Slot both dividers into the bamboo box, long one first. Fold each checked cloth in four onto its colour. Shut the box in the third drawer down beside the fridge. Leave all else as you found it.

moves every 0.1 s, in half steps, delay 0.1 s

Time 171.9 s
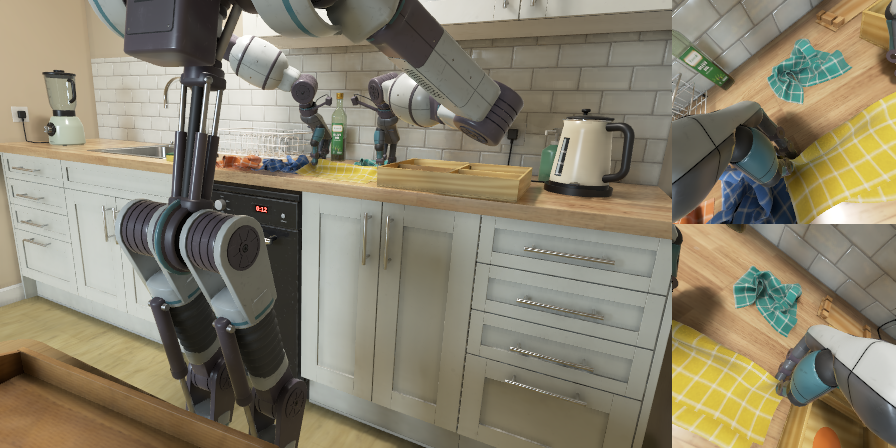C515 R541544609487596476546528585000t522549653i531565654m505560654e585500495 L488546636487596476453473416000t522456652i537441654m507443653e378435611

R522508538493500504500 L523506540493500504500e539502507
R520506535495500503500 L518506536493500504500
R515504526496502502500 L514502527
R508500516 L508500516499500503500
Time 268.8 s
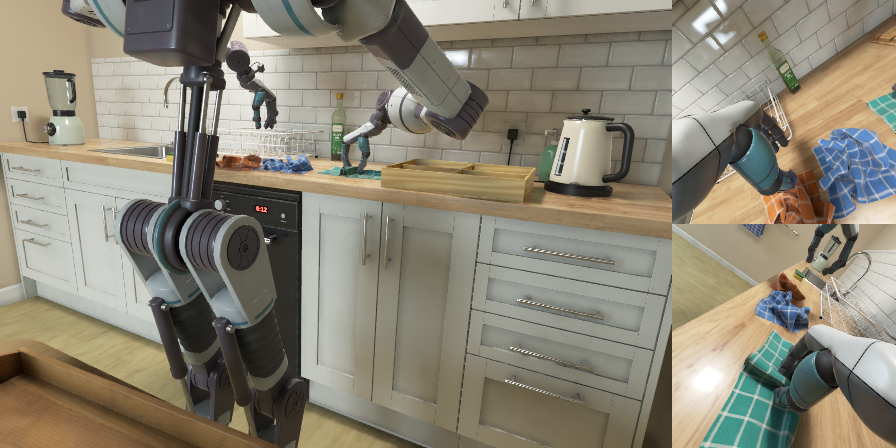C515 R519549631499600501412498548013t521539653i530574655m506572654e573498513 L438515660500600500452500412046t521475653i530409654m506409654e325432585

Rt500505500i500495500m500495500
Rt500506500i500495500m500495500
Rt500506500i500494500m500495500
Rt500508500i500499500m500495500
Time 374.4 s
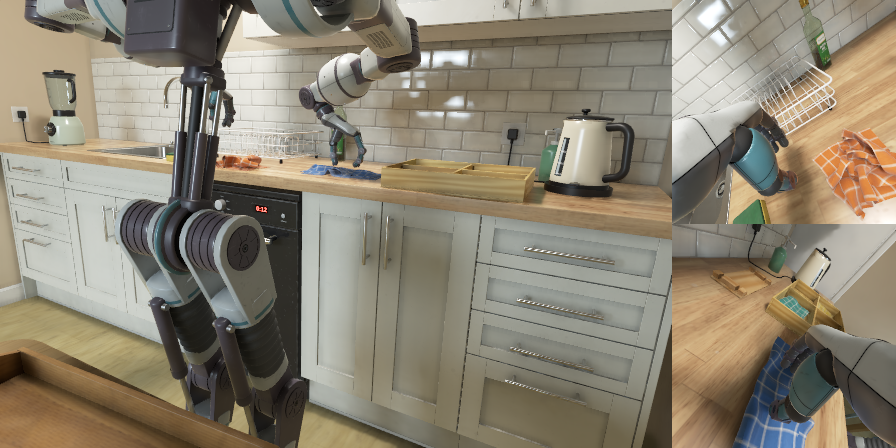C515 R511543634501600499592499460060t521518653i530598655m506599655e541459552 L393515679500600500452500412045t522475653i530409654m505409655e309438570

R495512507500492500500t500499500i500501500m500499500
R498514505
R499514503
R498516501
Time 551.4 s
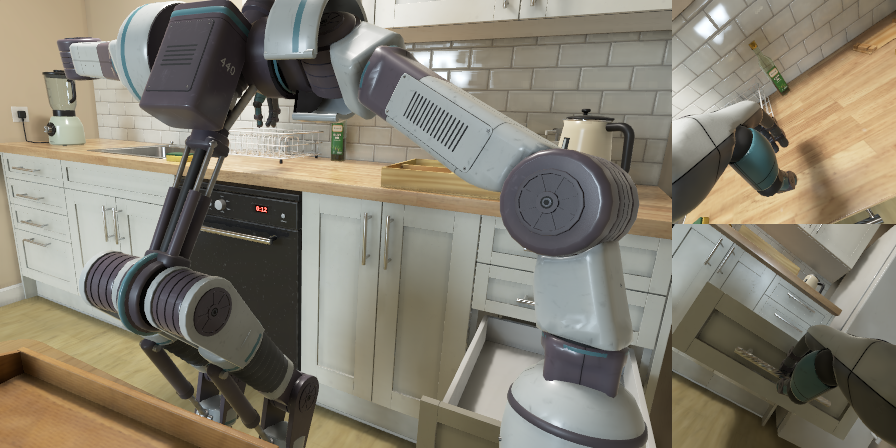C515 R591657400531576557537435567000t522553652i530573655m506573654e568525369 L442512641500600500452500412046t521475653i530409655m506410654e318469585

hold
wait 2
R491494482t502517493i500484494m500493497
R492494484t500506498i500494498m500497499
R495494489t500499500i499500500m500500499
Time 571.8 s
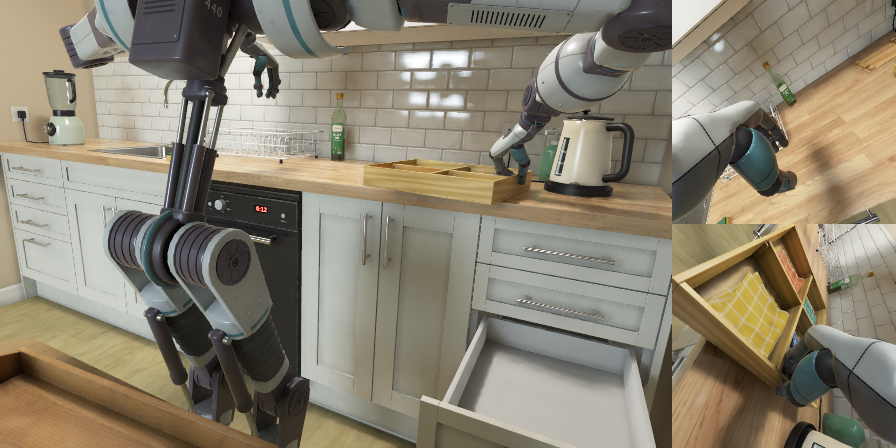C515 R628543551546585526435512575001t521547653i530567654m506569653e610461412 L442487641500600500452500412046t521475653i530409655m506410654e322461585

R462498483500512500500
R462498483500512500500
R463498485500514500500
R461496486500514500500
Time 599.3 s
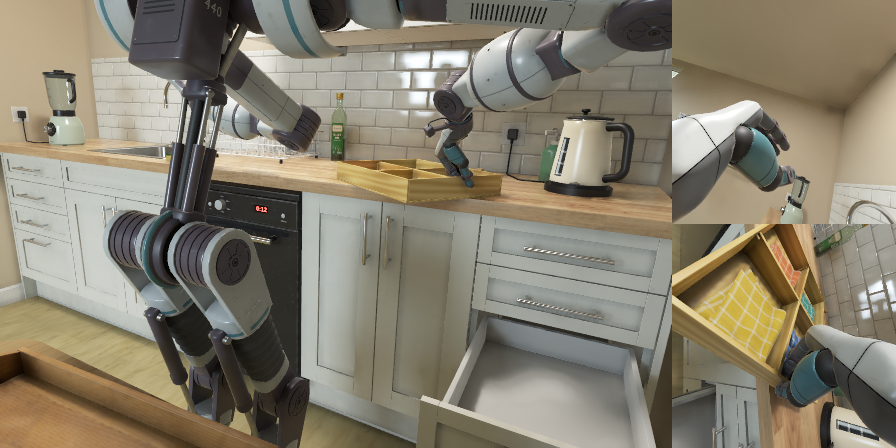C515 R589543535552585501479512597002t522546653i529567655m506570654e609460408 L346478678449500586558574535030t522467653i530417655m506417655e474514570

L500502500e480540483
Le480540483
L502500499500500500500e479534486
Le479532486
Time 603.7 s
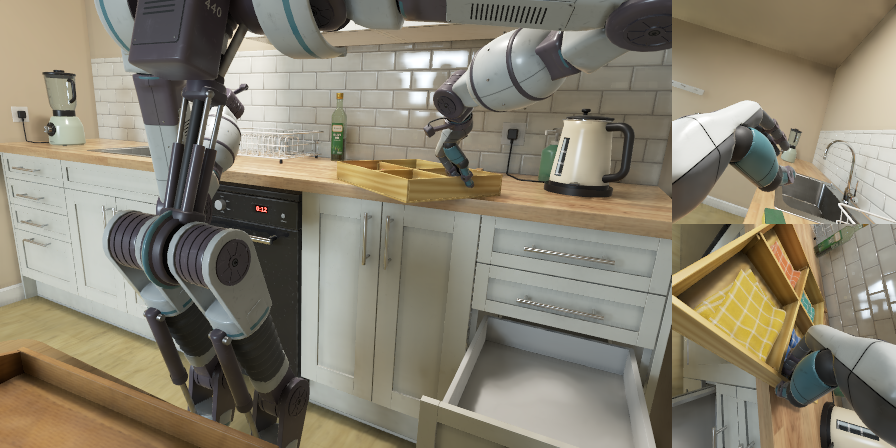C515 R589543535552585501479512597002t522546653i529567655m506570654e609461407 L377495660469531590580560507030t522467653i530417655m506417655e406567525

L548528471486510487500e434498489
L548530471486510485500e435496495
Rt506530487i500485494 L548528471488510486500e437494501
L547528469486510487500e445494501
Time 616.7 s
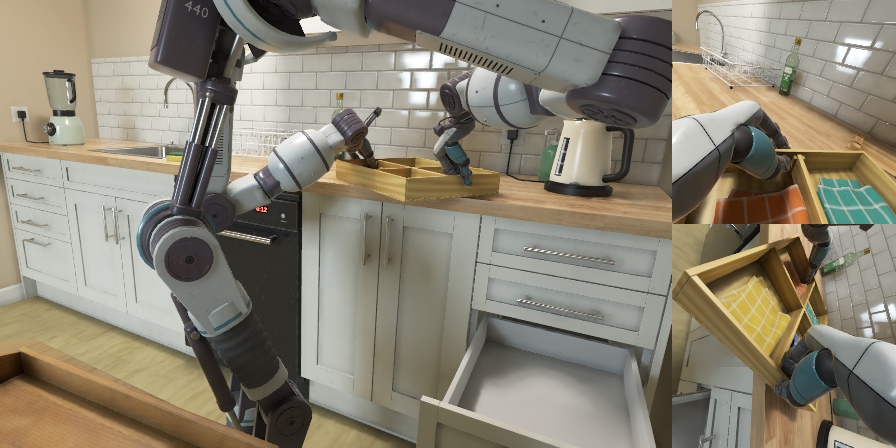C515 R589541536552585509464512593000t524547653i532568655m506568653e596487397 L531542616558567545553511416000t521449652i530429655m505429655e419567538

R498480501t501530487 L499478498
R498478501 L501478497
R500480500 L501480497
R500484500 L499484498t503477490i500518492m501510495
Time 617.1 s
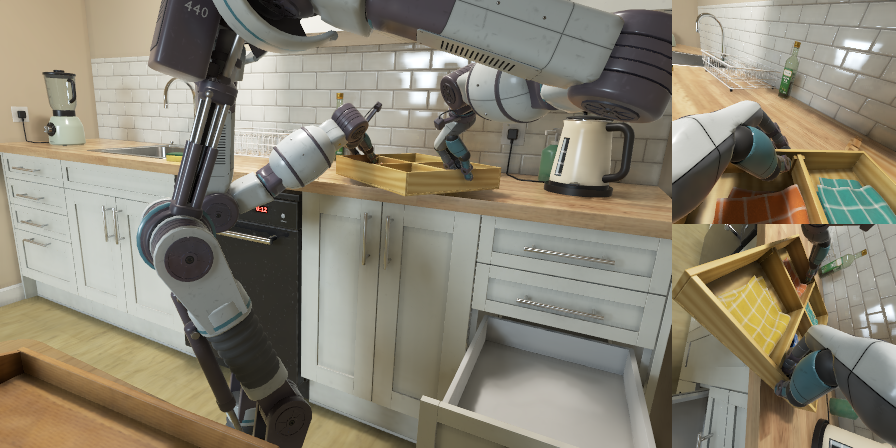C515 R589538536552585509464512593001t523547653i532568655m506568653e596486397 L531539616558567545553511416000t521449652i530429655m505429655e421567539

R497486499 L499488498
R498488501 L499490498
L499492498
hold
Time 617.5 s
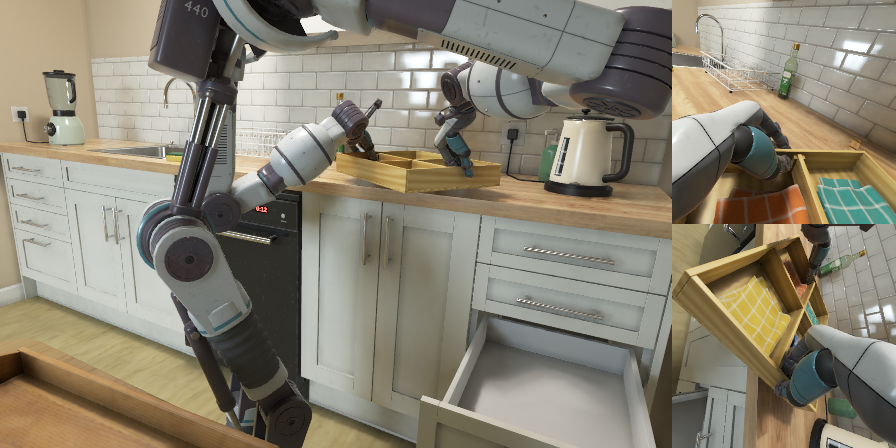C515 R589536536552585509464512593000t523547653i532568655m506568653e597485397 L531537616558567545553511416000t521449652i531429654m506429654e422567540

hold
hold
R500494496 L504496494500502500500
R502494490500502500500 L508496489
R504494482 L512496485500504500500
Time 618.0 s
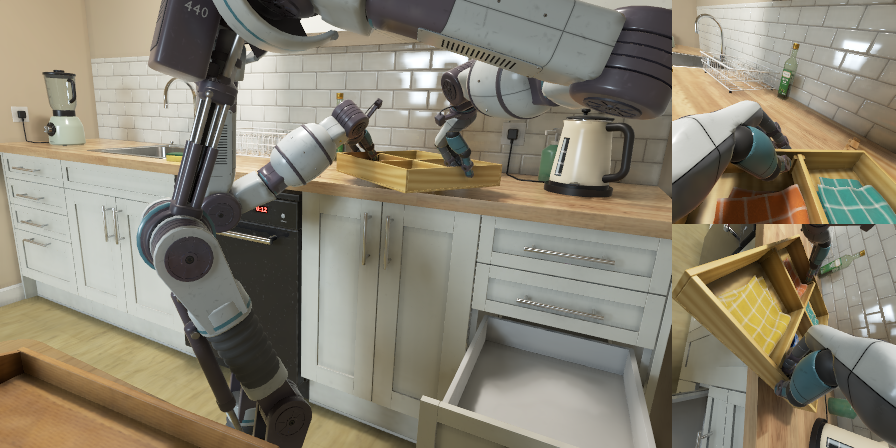C515 R589536535552585509465512593001t523547653i532568655m506568653e596485396 L532537615559568545552511415000t521449652i531429654m506429654e423567540

R505494479500504500500 L516496483
R507494474500506500500 L521494480502506499500
R509494469499506498500 L527494477502506499500
R509494461499506498500t500530487i497482493 L530496471500508500500
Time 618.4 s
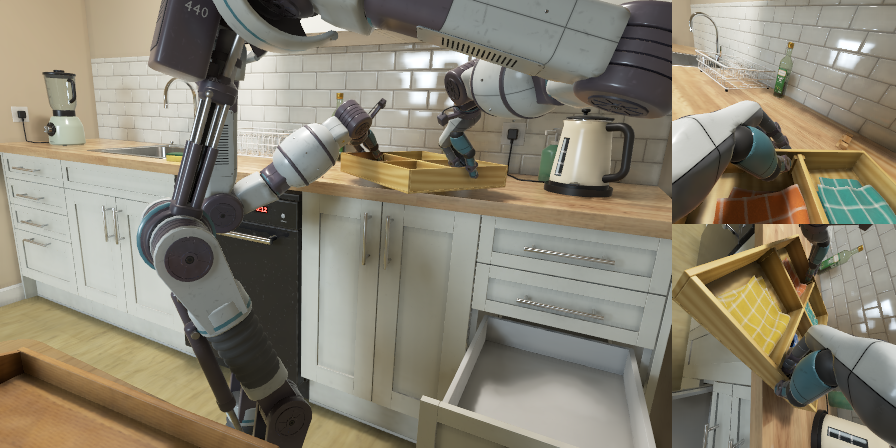C515 R590536530552585508468511594000t523547653i532568655m506568653e595484392 L536537612560568543549511414000t521450652i531429654m506429654e424567539

R512496458500508500500e492484462 L533494468500508500500e517500503
R513496455500508500500 L535494467500508500500e513498520
R511494456500508500500 L536496466500508500500e513496525
R511496456500508500500 L535496468500508500500e513496529
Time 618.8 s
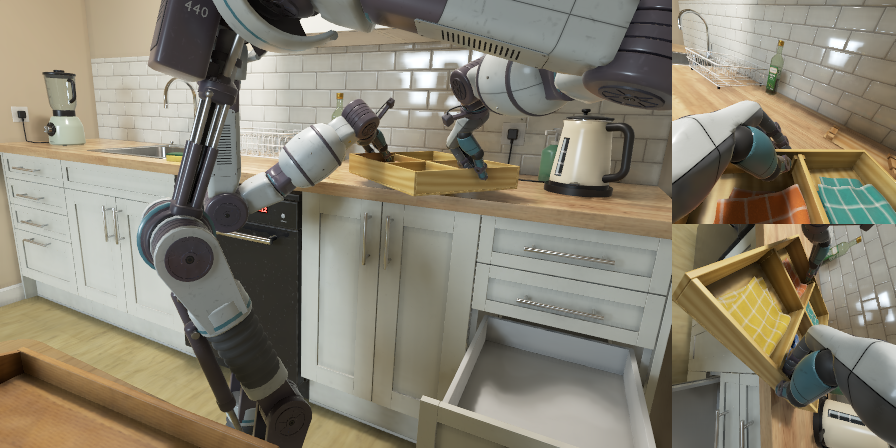C515 R593536521553585505473511595001t522547653i528568655m506568653e593482384 L543537605562568540545511411000t521450652i531429654m506429654e428567541

R511494456499508498500 L535496468500510500500e517498520
R511494456499508498500 L535496467500510500500e519500506
R514494457500508500500 L535494467500508500500e523502497
R514492457500508500500 L536492466500508500500e525500496
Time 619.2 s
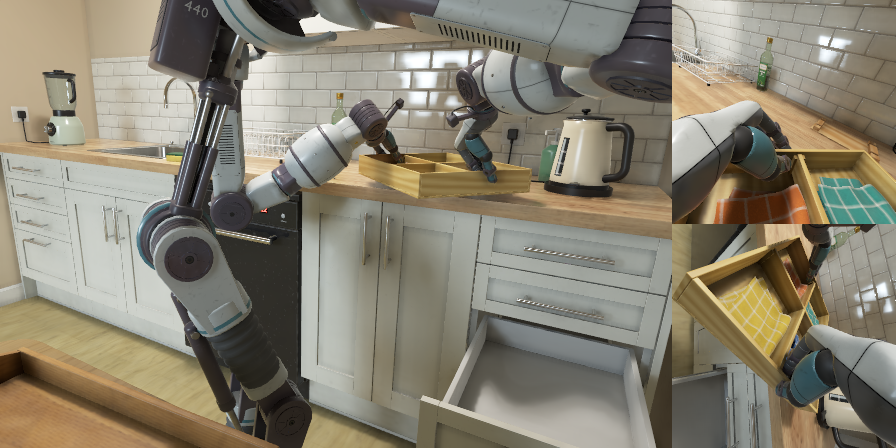C515 R596536512553585502478511597001t521547653i528568655m506568653e590480374 L551537599564568536539511409000t521450652i531429654m506429654e431567544

R511496456497508499500 L536496466500508500500e524502494
R511496456497508499500 L536494466500508500500e525504496
R512496458500508500500 L535496467500508500500e523502497
R512494458500508500500 L534496465500510500500e518496518
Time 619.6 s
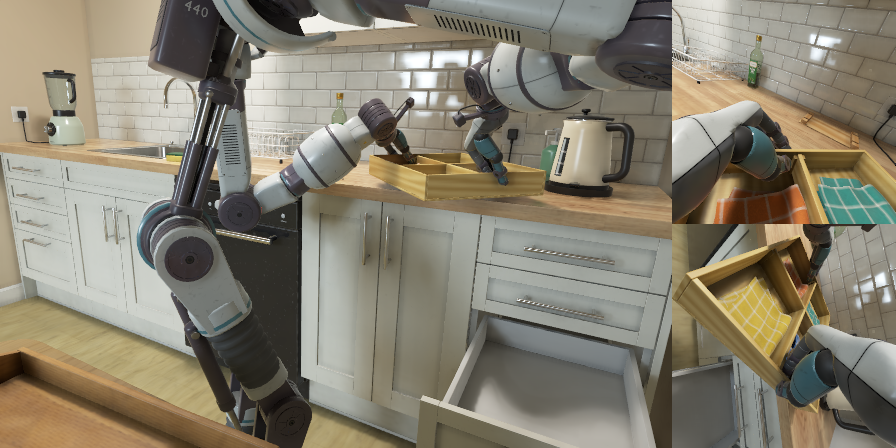C515 R599536502553585499484512598001t522547653i528568655m506568653e586477366 L559536592566568532534511407000t521450652i531429654m506429654e437567543

R511494456499508498500 L534496465500508500500e517492538
R511496456499508498500 L534498465500508500500e521494528
R512494458500508500500 L534496465500508500500
R513494455500508500500 L532496461500508500500
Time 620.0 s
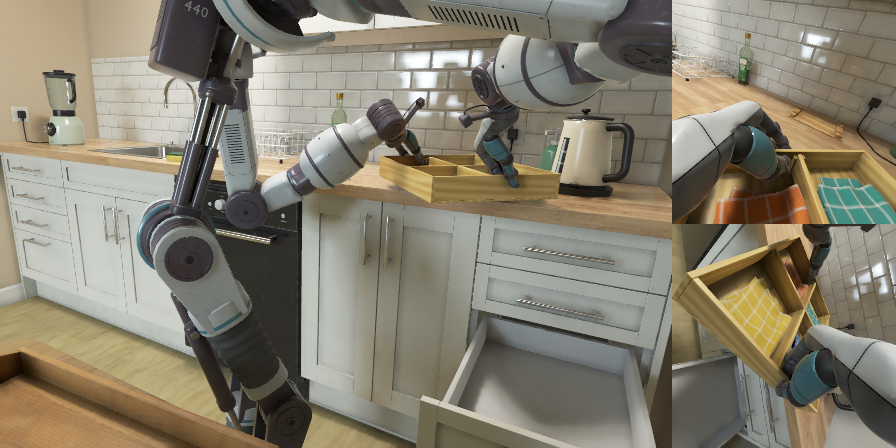C515 R602536493553585496489512599001t522547653i528568655m506568653e581474357 L567536585568567528529511405000t521450652i531429654m506429654e442566548

R512496453499508498500 L531496459500508500500
R510496454499508498500 L531496459500508500500
R509496455498506501500 L529496460500506500500
R509494455498506501500 L528496459500506500500
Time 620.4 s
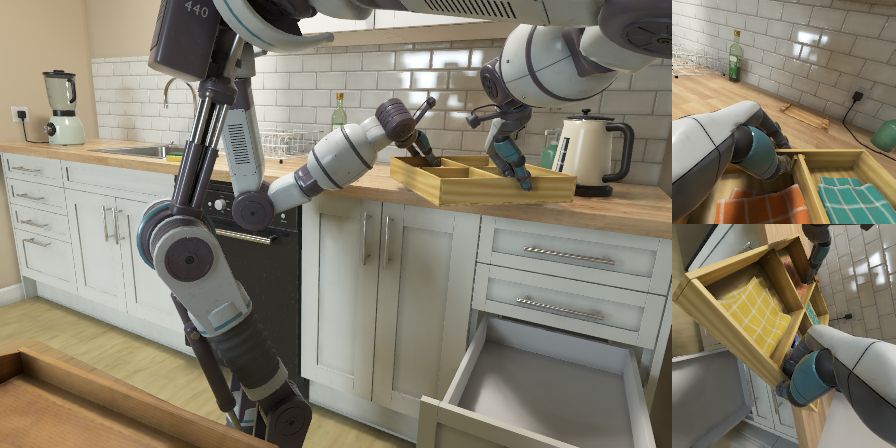C515 R605535483552585493495511599001t521547653i528568655m506568653e576471349 L575536576569568525524511403000t522450652i531429654m506429654e448566545

R509494453500506500500 L527496457502506499500
R509494453499506498500 L526496455502506499500
R511496452499506498500 L526496455500506500500e523500488
R511496452500506500500t501530487i501481492m500495498 L525496456500506500500t503477491m501510495e523498488
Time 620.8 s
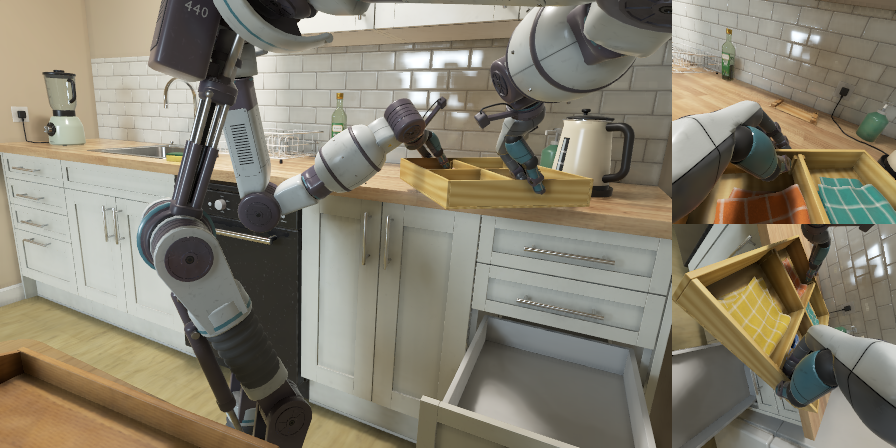C515 R607535472552585491499512599001t521547653i528568655m506568653e569467341 L581536567570567522520511403000t522450652i531429654m506429654e453566541

R511496452 L524498454500506500500e523500484
R509498451498504501500 L524498454e522500482
R509498451497506499500 L524496454500504500500
R509496457 L524494459500506500500
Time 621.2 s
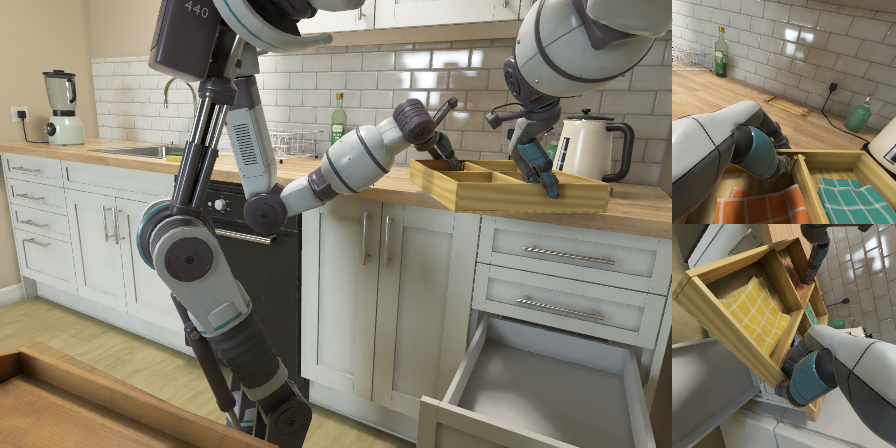C515 R610535462551585489502511599001t523547653i532567655m506568653e562462334 L587536557571568520517511402000t522450653i531430654m506429654e458566538

R508498462500504500500 L518498466
R505496470 L514498470500504500500
R505496475497502499500 L511496474
R502496481 L509498482
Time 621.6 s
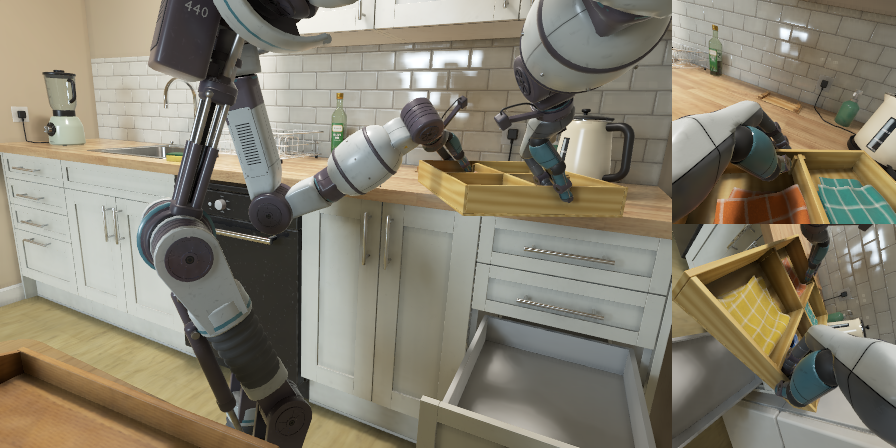C515 R612535454551585488505511599001t523547653i532567655m506568653e556458328 L591536550571568517514511402000t522450653i531430654m506429654e462566534

R500496487 L507498487502502499500
R499498494
R499498498498500501500 L499496498
hold
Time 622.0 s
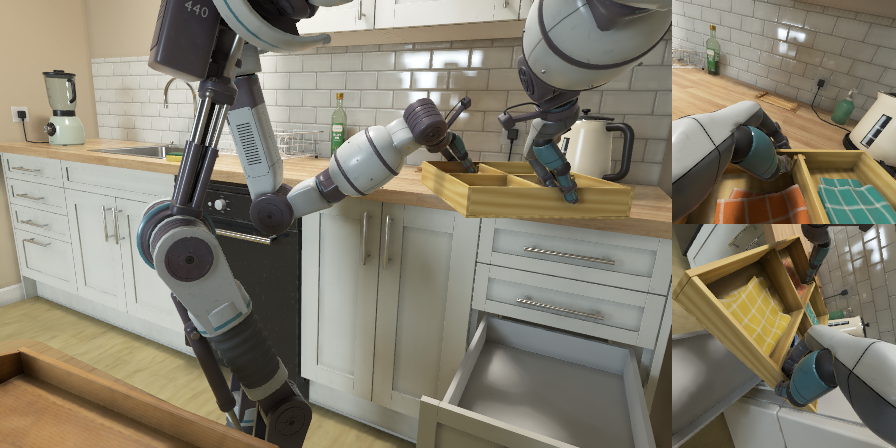C515 R612535452551585487505512599001t523547653i532567655m506568653e554457327 L593536548572567517513511401000t522450653i531430654m506429654e464566533

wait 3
L497496499
R496496502
L497496499
hold
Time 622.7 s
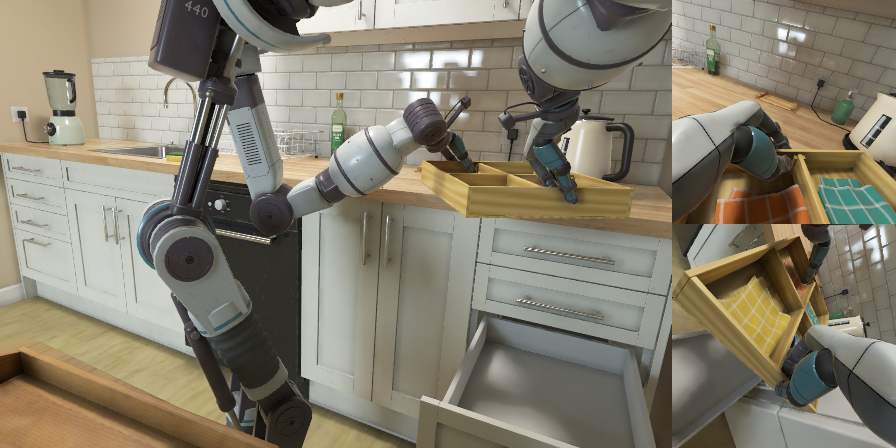C515 R612535452551585487506512599001t523547653i532567655m506568653e554457327 L593536548572567517513511401000t522450653i531430654m506429654e464566533

hold
R500496496 L502496495
R500496491 L503496489
R501496484497502499500 L505496484500502500500
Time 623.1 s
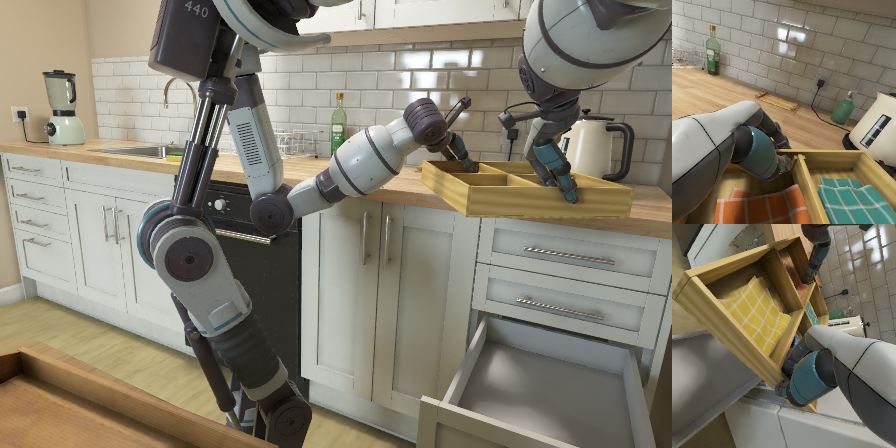C515 R612535451551585487506512599001t523547653i532567655m506568653e553456326 L593536547572567517513511401000t522450653i531430654m506429654e464565532

R501498479 L508498480
R502498474500502500500 L512496476500502500500
R505498470500502500500 L514496470500504500500
R504496464497504499500 L516496465502504499500
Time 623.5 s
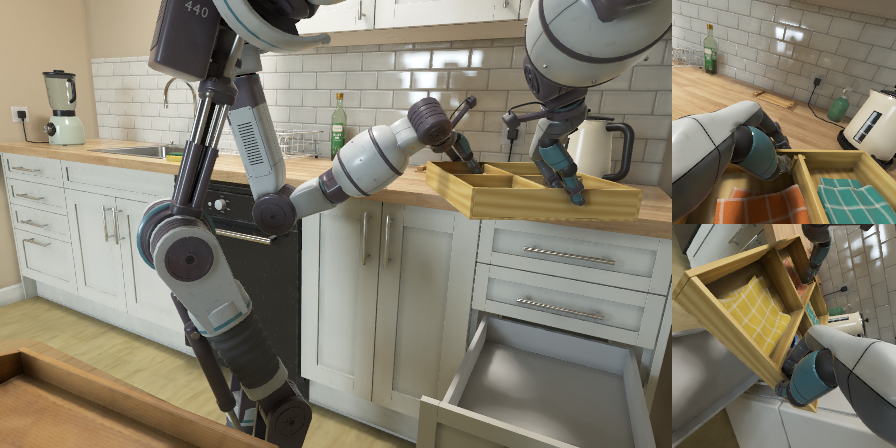C515 R613535446551585486507512599001t523547653i532567655m506568653e551454325 L596536543572568515511511401000t522450653i531430654m506429654e466565530

R505496461497504499500 L518498461502504499500t504477491i498518493e517496489
R506496459498504501500 L519496459500504500500e519496488
R506496459 L518496460500504500500e519496488
R506498459500504500500 L518498461500504500500e523492506
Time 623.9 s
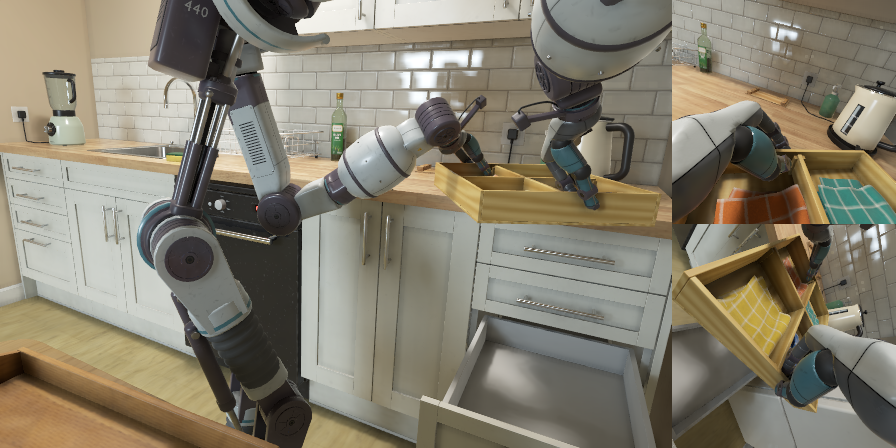C515 R615535438550585484510512599001t523547653i532567655m506568653e545451321 L600536534573568514508511401000t522450653i530430654m506429654e470564527

R506498459499504498500 L520496460500504500500e530490523
R507496461497504499500 L520496460500504500500e531490516
R506498459498504501500 L518498461500506500500e531488516
R506496459498504501500 L518498461e532486522
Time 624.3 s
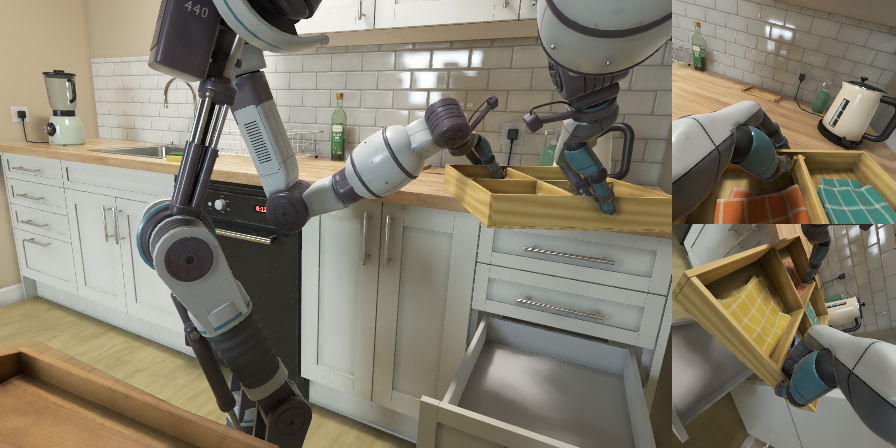C515 R617535428550585483514512598001t523547653i532567655m506568653e538445317 L605536525573567511505511401000t522450653i530430654m506429654e477562530

R506496459497504499500 L518496461500504500500e531486513
R506498459497504499500 L518498461500504500500e531486509
R506498459 L520496460500506500500e531486504
R506496459500504500500 L521496462e533484508
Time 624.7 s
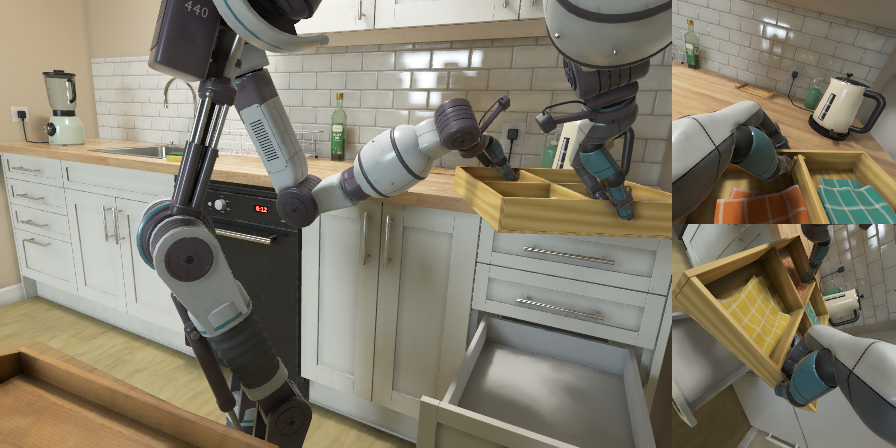C515 R618535420549585481516512598001t523547653i532567655m506568653e534443315 L610536517574567509502511401000t522450653i530430654m506430654e482560532

R506496459e472490490 L518496461500504500500e538480517
R506496459497504499500 L519498463500504500500e541476524
R506498459497504499500 L519498463500504500500e544474525
R506498459498504501500 L519496463498504501500e545472522
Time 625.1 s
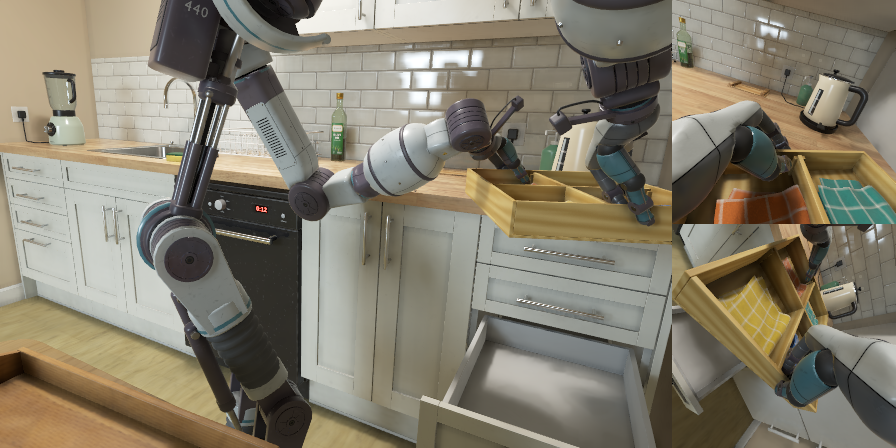C515 R620535411549585480519512597000t523547653i532567655m506568653e528440313 L614536508574567507499511401000t522450653i530430654m506430654e490556535

R506498459498504501500 L519496463499506503500e544470520
R506496459498504501500 L519496463e543468518
R506498459497504499500 L518498464500504500500e544468516
R506498459497504499500t499529487i497480491m501495498 L518498466500504500500e541470515
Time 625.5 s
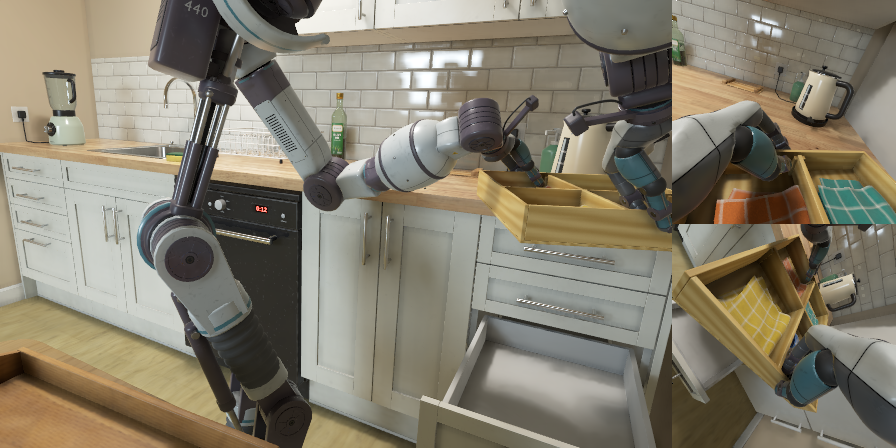C515 R622535402548585478522512597000t523547653i532568655m505568653e524437312 L619536499574567504496511401000t521451653i530430654m506430654e499549539

R504498460498504501500 L519498468500504500500e543468514
R503500462498504501500 L519500470500504500500e541466515
R501504466497506499500 L516504474500504500500e535466516
R497506472497506499500 L514508479498506501500e532468519
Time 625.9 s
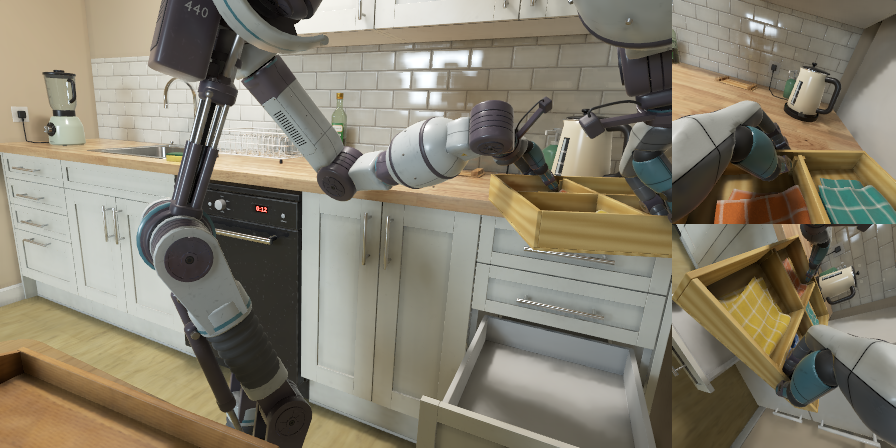C515 R623536394547585477525512596001t521548653i529568655m506569654e520434311 L624537491574567502493511401000t522451653i530431654m506430654e508542542

R494508476497506499500 L512512485498506501500e526472520
R489514483498506501500 L509520491499506503500e512486514
R486516487496506502500 L506520495498506501500
R483518493496506500500 L504526498498506501500e480520497
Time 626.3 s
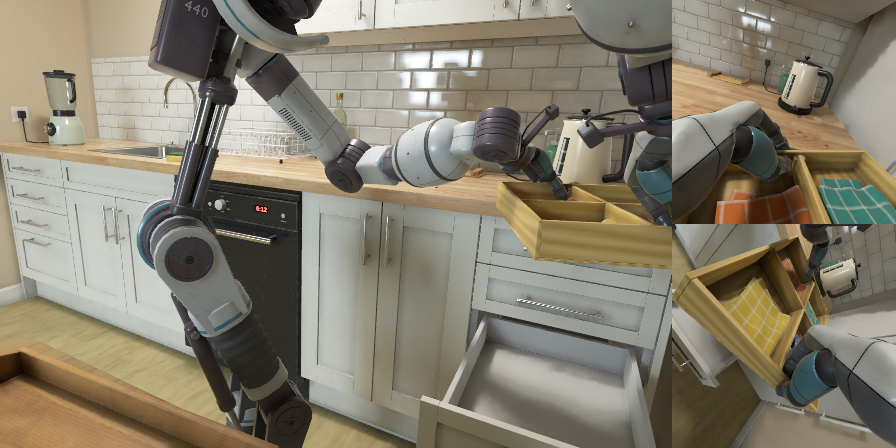C515 R621539390546585474530513595001t521548653i529568655m506569654e518434311 L627541487574567497488510401000t522451653i530431654m506431654e513537545

R480522497496508500500 L501530502498506501500e469532487
R478524500496508500500 L500532504498506501500e469528491
R478524500496508500500 L500532504498506501500e467526492
R479524502496506502500 L501534506497506499500e463530490
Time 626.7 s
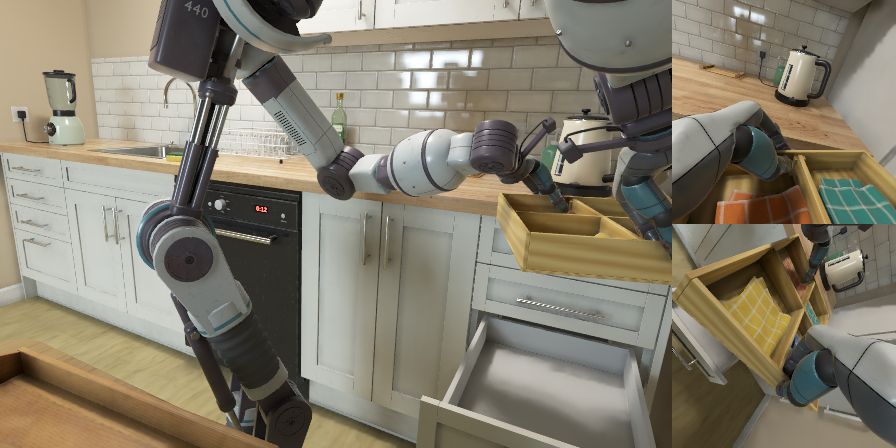C515 R618544390545584470534515593001t521548653i529568655m506569654e518436310 L627548486573568493483508402000t522451653i530431654m506431654e509542543

R477526503496506502500 L501536506497506499500e467526497
R478524505496508500500 L501534506498506501500e477514507
R478524505496508500500 L501532506498506501500e483508511
R478526505496508502500 L501534506498506501500e482508514
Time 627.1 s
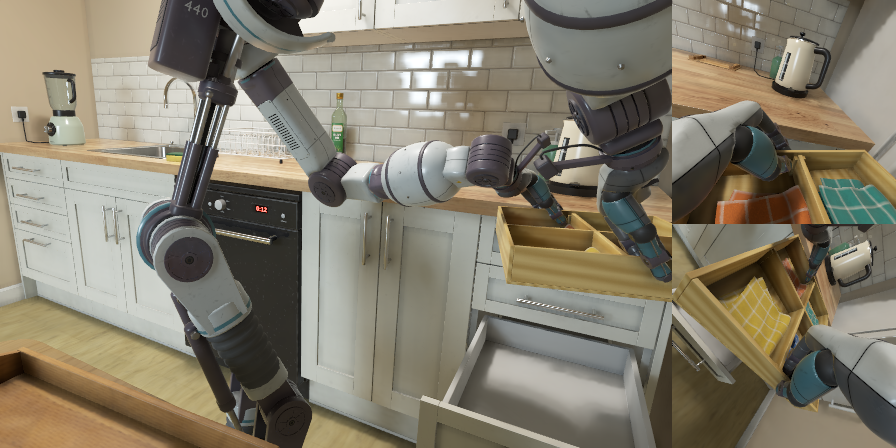C515 R613550390543584466539517591001t521548653i529568655m506569654e519439310 L628556486572568488478506403000t522451653i530431654m506431654e503547542

R477526503496508502500 L499536507498506501500e482508514
R478526505496506500500 L499536507498506501500e485506514
R479526504496506500500 L501536506497506499500m500507497
R480526506496506502500 L502536508496506502500
